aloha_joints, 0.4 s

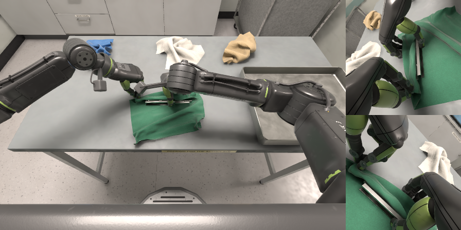R joints 65 20 -80 106 33 -84 69, 476 16 836, 0 0 -100, 98 22 0, 43, tips 16 15 124, 21 71 125, 3 74 126, -13 72 121, -27 69 109. L joints 59 47 -63 103 82 -61 -19, 477 132 853, 0 -1 -100, -42 91 -1, 0, tips 16 -42 125, 26 -49 125, 7 -46 125, -11 -43 56, -22 -42 51. Torso joints 372. Base. Head 0 58. Camera 92 1 1326, 53 0 -85, 0 -100 0
[1.021, 0.829, -1.096, 1.790, 1.425, -1.069, -0.328, 0.00, 0.016, -0.042, 0.125, 0.026, -0.049, 0.125, 0.007, -0.046, 0.125, -0.011, -0.043, 0.056, -0.022, -0.042, 0.051, 1.133, 0.346, -1.398, 1.847, 0.568, -1.462, 1.213, 0.45, 0.016, 0.015, 0.124, 0.021, 0.071, 0.125, 0.003, 0.074, 0.126, -0.013, 0.072, 0.121, -0.027, 0.069, 0.109, 0.372, 0.000, 0.000, 0.000, -0.002, 1.013]

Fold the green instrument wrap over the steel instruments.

[1.055, 0.870, -1.113, 1.860, 1.441, -1.073, -0.279, 0.00, 0.018, -0.065, 0.115, 0.021, -0.038, 0.121, 0.005, -0.037, 0.120, -0.011, -0.044, 0.055, -0.022, -0.042, 0.051, 1.133, 0.347, -1.398, 1.846, 0.569, -1.461, 1.213, 0.29, 0.015, 0.029, 0.122, 0.021, 0.066, 0.124, 0.004, 0.069, 0.124, -0.013, 0.070, 0.121, -0.027, 0.069, 0.109, 0.372, 0.000, 0.000, 0.000, -0.002, 1.012]
